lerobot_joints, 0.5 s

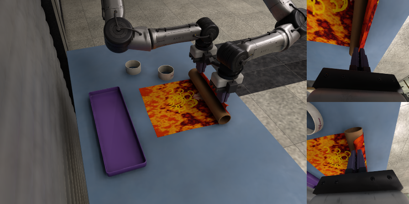R joints 52 -5 -100 101 52 -92 89, 244 146 87, 0 0 -100, -34 94 0, 3. L joints 37 42 -60 109 52 -92 75, 432 209 96, 0 0 -100, -33 94 0, 2. Torso joints 466. Camera 1128 4 706, -73 -5 -68, -6 100 0
{"right_j1.pos": 51.7, "right_j2.pos": -5.2, "right_j3.pos": -100.5, "right_j4.pos": 100.7, "right_j5.pos": 51.5, "right_j6.pos": -91.6, "right_j7.pos": 89.1, "right_grip.pos": 3, "left_j1.pos": 36.7, "left_j2.pos": 42.1, "left_j3.pos": -60.0, "left_j4.pos": 109.2, "left_j5.pos": 52.0, "left_j6.pos": -92.3, "left_j7.pos": 75.4, "left_grip.pos": 2, "t1.pos": 466.0}

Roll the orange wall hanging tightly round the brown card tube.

{"right_j1.pos": 51.7, "right_j2.pos": 3.6, "right_j3.pos": -102.0, "right_j4.pos": 104.8, "right_j5.pos": 49.6, "right_j6.pos": -87.9, "right_j7.pos": 86.1, "right_grip.pos": 0, "left_j1.pos": 37.6, "left_j2.pos": 32.5, "left_j3.pos": -63.0, "left_j4.pos": 100.1, "left_j5.pos": 47.6, "left_j6.pos": -91.0, "left_j7.pos": 76.0, "left_grip.pos": 0, "t1.pos": 467.1}
